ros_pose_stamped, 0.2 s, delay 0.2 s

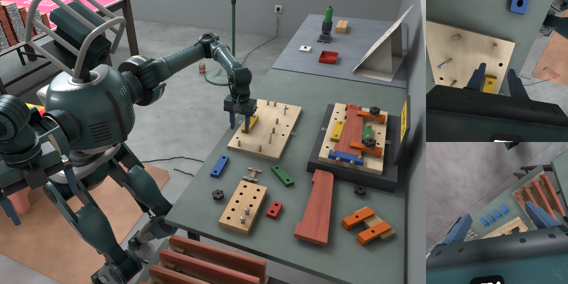R 350 -377 1086, 1 0 -100, 26 97 1, 110. L 386 353 860, -1 1 -100, -99 -17 1, 45. Base. Camera 926 -588 1605, -46 65 -60, 83 56 -3
right_pose: {position: {x: 0.3498, y: -0.3772, z: 1.0865}, orientation: {x: 0.130, y: 0.991, z: 0.002, w: 0.005}}
right_gripper: {position: 0.1100}
left_pose: {position: {x: 0.3862, y: 0.3532, z: 0.8595}, orientation: {x: -0.765, y: 0.644, z: 0.008, w: 0.003}}
left_gripper: {position: 0.0449}
base: {forward: 0.0000, left: 0.0000, turn_left: 0.000}

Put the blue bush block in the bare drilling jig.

right_pose: {position: {x: 0.3498, y: -0.3774, z: 1.0866}, orientation: {x: 0.130, y: 0.991, z: 0.003, w: 0.005}}
left_pose: {position: {x: 0.3992, y: 0.2417, z: 0.8464}, orientation: {x: -0.775, y: 0.632, z: 0.005, w: 0.000}}
base: {forward: -0.0002, left: 0.0000, turn_left: 0.000}
